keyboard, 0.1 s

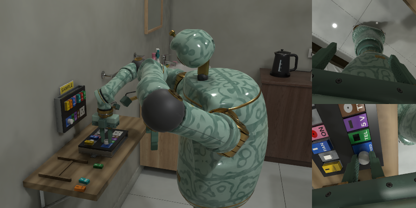R -210 654 1302, 0 100 0, 96 0 -26, 23. L -6 455 929, 0 100 0, -15 0 99, 110. Base. Camera 1567, 1 35 94, 100 -2 0

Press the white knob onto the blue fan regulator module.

R> f4 x10
